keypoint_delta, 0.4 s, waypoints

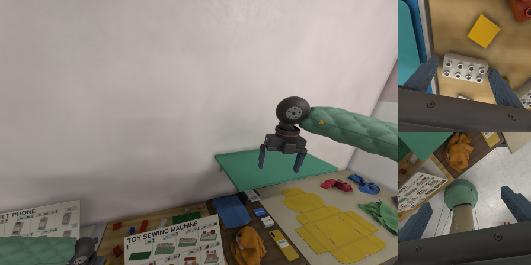R 292 292 413, 0 100 0, 99 0 -17, 110. L -481 853 338, 0 100 0, 100 0 6, 80. Base. Camera 873, 0 35 94, 100 0 0

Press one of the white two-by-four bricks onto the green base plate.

R500500500500500500500500500 L500500500468501499528500503 B500500500
